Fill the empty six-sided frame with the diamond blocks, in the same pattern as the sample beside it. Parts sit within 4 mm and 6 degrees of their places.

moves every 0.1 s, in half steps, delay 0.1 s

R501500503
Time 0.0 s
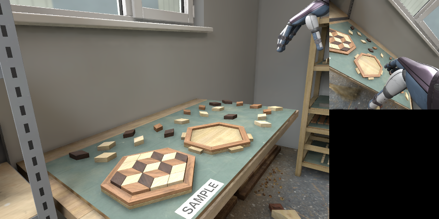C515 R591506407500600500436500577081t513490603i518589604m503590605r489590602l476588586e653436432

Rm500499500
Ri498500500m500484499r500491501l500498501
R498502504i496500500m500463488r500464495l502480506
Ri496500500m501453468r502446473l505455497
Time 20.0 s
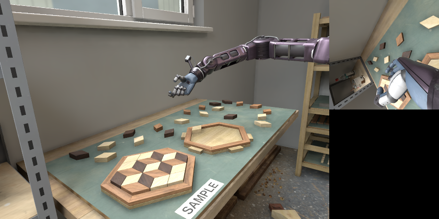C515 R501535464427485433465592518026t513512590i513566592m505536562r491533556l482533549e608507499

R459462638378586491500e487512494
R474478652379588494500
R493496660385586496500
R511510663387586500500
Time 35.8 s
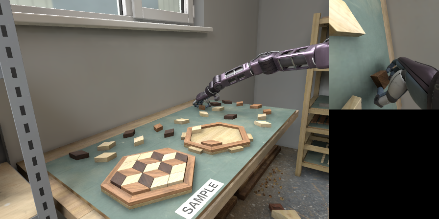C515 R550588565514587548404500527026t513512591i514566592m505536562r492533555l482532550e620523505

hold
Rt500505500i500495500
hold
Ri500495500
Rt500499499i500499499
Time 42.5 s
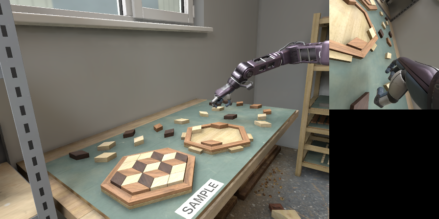C515 R564573508498597524400500491027t513512590i513566592m505537562r492534555l482533549e654515512

R539500609478566505500
R537502608477566507500
R539502609480566510500
R540500607481566511500
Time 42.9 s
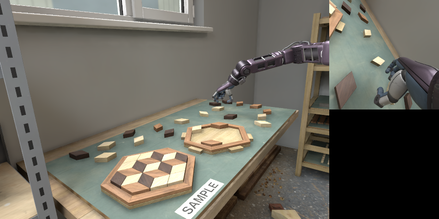C515 R572573530503600506407500537027t513512590i513566592m505537562r492534555l482533549e659515511

R542500608482566514500
R542502608483564516500
R542502608487564518500
R542502606489566519500
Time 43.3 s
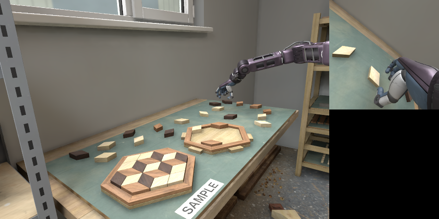C515 R579573551493600493433500574027t513512590i513566592m505537562r492534555l482533549e660515511

R542502604491566520500
R542504604492566523500
R541510601496566522500
R538516593498564523500e449508505
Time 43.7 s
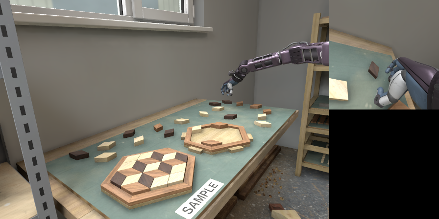C515 R587573572476597493474501596027t513512590i513566592m505537562r491534555l482533549e657515511

R529526574501558521500e447508504
R520532551503548517500e449510500
R511530528504534511500
R506522512504520506500
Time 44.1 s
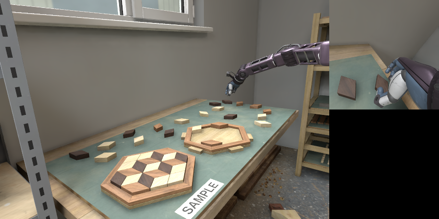C515 R593577588461592505514501599027t513512590i513566592m505537562r491534555l482533549e648517512

R504514502501510503500
hold
R500504500500500500500
hold
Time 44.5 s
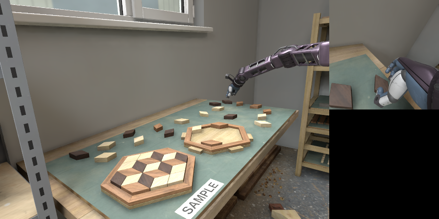C515 R593580589459591510524500597027t513512590i513566592m505537562r492534555l482533549e646518512

R502502501
hold
hold
R504508502499510502500
R504518500499520502500
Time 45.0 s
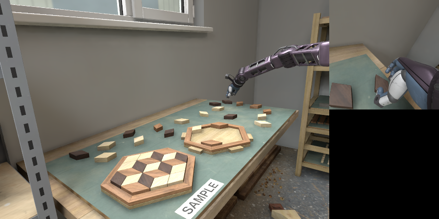C515 R593580589459591510524500597027t513512590i513566592m505537562r492534555l482533549e646518512

R503528499500516500500
R502532501
R504526502
R502518501
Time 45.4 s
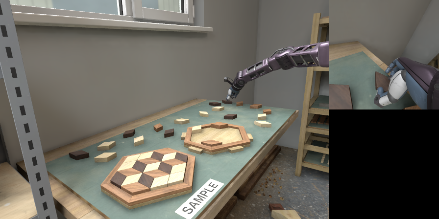C515 R594585589460591514532500595027t513512590i513566592m505537562r491534555l482533549e643520511

hold
R502504501
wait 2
Rt500504501i500495500l501499501
hold
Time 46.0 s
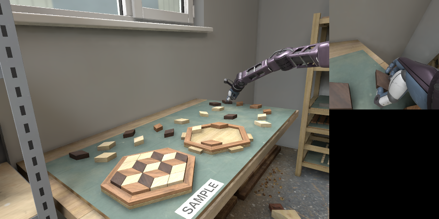C515 R593587589460591514532500595027t513512590i513566592m505537562r491534555l482533549e642521511

Ri501495500
Rt501502500i501496500
Rt500499499i500498499
Rt500502499i501496498m500500498r500500498l500500498
R502500501i500496498m500500497
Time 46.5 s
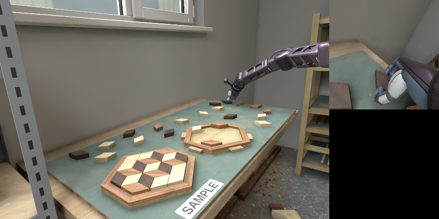C515 R594587589460591514532500595021t514515591i514560592m505537562r492534556l482532550e642521511

R502490501t500505499i500496499r500500497
R503474499500498500500m500500497l501500498
R502454492499486502500t500503499r500500498
R500442480499470502500m500500497r500500498l500501498
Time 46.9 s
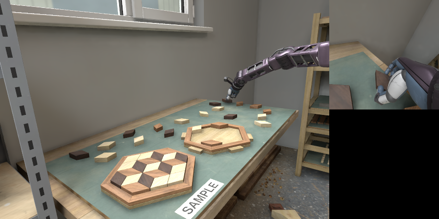C515 R593583589460591513531500595021t514516591i514561592m505537558r492534553l482533548e643519511

R493444450500452500500
R484454417500440500500r500501498
R479474395499432502500t500503499i501494499l500501499
R477490390499430502500t500504498i501494498m500500499r500501498l500501498
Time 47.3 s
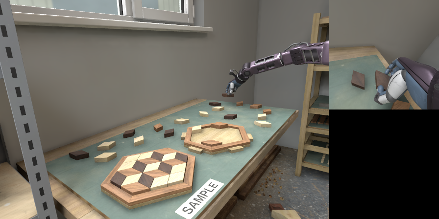C515 R591572576458591499497500600021t514516591i514561592m505537556r492534550l482534546e659516511

R474500386499430502500t500505498i501493498m500501498
R474502386499430502500t500506498i501492497r500501498l500501498e534504489
R474504386497430501500m500501498e524508491
R474502386497430501500
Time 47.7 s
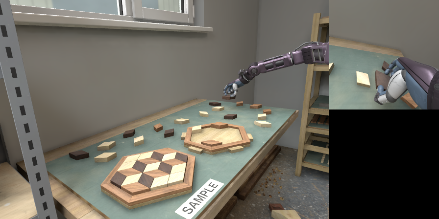C515 R586572553462590480451499587021t514516591i514561592m505538554r492535548l482535544e671516509

R475504384497430501500r500501499
R473504383497430501500
R473502383497430501500
R473502385497430501500
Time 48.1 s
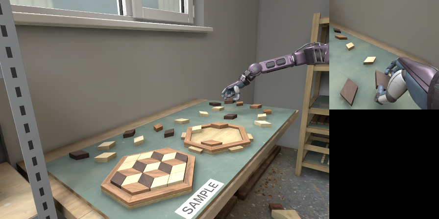C515 R580572529476590464416499555021t514516591i514561592m505538553r492536547l482535543e672517508

R473504383497432501500
R472504382498432499500
R472502382498430499500
R472502381498430499500
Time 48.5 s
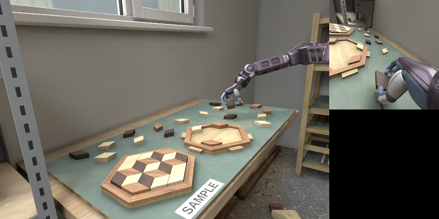C515 R575572505495590457401499510021t514516591i514561592m505538553r492536547l482535543e666516510

R472502381498432499500
R473504383498432499500
R474506386496432498500t499505498
R476508391497434501500t499506498
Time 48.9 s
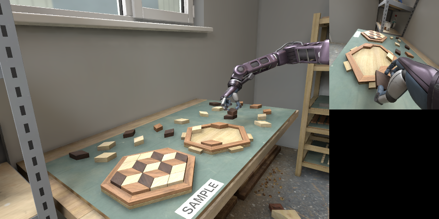C515 R570572481516590459407500462021t514516591i514561592m505538553r492536547l482535543e651515512

R480516411497440501500
R486524436498450499500
R493524463498466499500t500503499i501494498e426492483
R499520484499480502500i501495498
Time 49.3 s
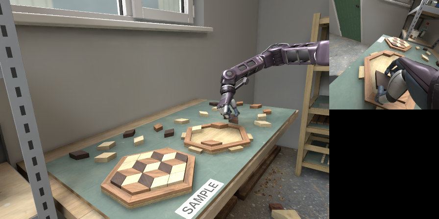C515 R566575465532589468429500429021t513516591i514561592m505538553r492536547l482535543e631515510

R501510498499492502500t500502499m500499501r500499501l501499501
Rm500499502
Rr500499502l500499502
Rm500500502l500500501
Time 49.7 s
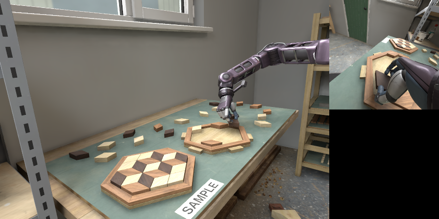C515 R566577464533589469434499425021t514516591i514561592m505537555r492535549l482534544e626514508

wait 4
R503500504
hold
hold
hold
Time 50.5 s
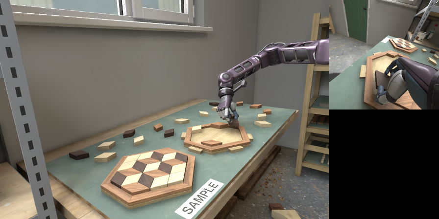C515 R566577464533589469434499425021t514516591i514561592m505537556r492535549l482534545e626514508

R504506502502498501500
R506510501503498504500
R506516501503498504500
R504520500
R504524502
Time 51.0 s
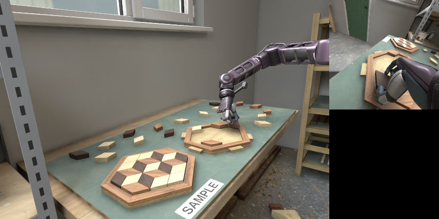C515 R567580464532590471435499424021t514516591i514561592m505537556r492535549l482534545e627515508

R503522504
R505516504
R505508504
R505504504
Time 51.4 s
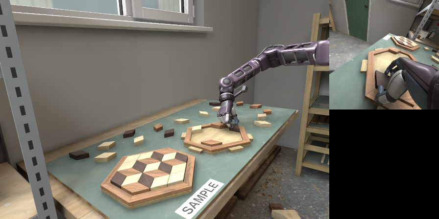C515 R567583464532590471435499424021t514516591i514561592m505537556r492535549l482534545e626516508

hold
R504502502
hold
hold
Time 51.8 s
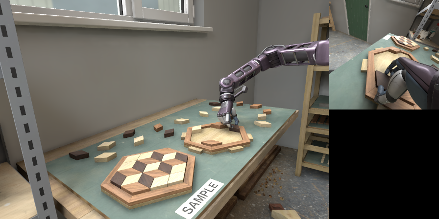C515 R567584465532590471435499424021t514516591i514561592m505537556r492535549l482534545e626517508

hold
Rt499501499i500498499
R504502502t500499500i500499500
R504500502t500498500i500502500
R502494501t498495500i500504500
R502482501t500496500i500504500
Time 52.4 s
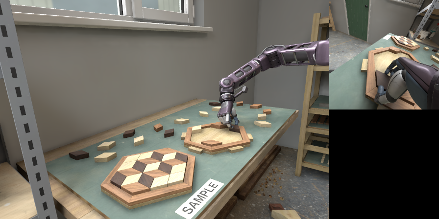C515 R567584465532590471435499424022t513515591i514561592m505537556r492535549l482534545e626517508

R503470504500502500500t500498500i499504500m500500502r500500502l500500501
R504458520503514504500m500499504r500500503l500500502
R505452545506530505500t500501500m500500505l500500503
R508460581509548509500m500500504r500500503l500500501
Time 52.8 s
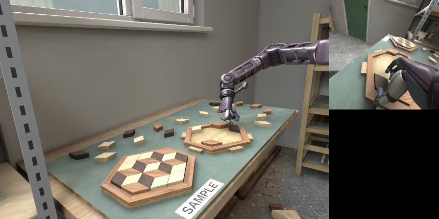C515 R567578466531591471432499427027t513512591i513566592m505537558r492535551l482534546e629515509

R511474612511560510500l500500501
R512490628514566509500l500500501
R512498629515566505500m500500501r500500501
R509500626518566504500r500499502l501499502
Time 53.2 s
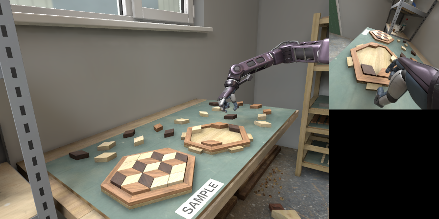C515 R568572486513594469409499458027t513512591i513567592m505537562r492535554l482534548e647513512

R508500628518566504500
R508500628519566502500l500500501
R508500628518566500500l500499501
R506500627517566497500
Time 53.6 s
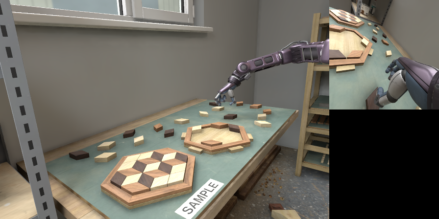C515 R569572512499598478400500503027t513512591i513567592m505537562r492534556l482533549e658514511

R506502627518568495500
R505508624517568492500
R505516615515566492500
R503528592513560491500
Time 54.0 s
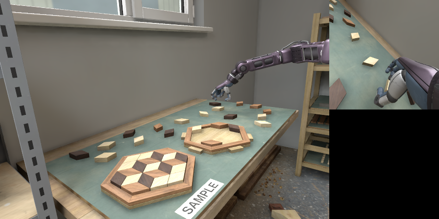C515 R570573537495599491412500548027t513512591i513567592m505537562r492534556l482532550e657514511

R501536563511550490500
R500534533510534494500
R500526513506520496500
R501514503
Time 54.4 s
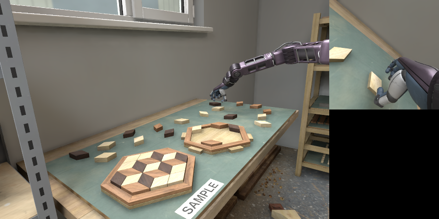C515 R571578551499600499434500575027t513512591i513567592m505537562r492534556l482532550e649515512

R502506501501504498500
hold
hold
hold
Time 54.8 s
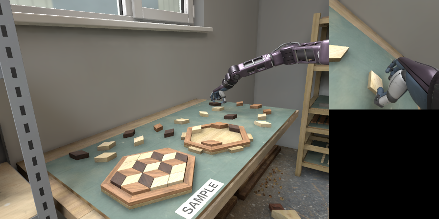C515 R571580552500600500438500578027t513512591i513567592m505537562r492534556l482532550e647515512

R502502501
hold
R500504500
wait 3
R505510498
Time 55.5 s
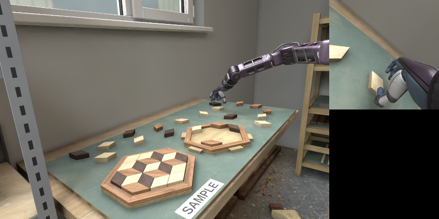C515 R570580552500600500437500578027t513512591i513567592m505537562r492534556l482532550e647515512

R504520497
R504530497
R503532499
R504526502
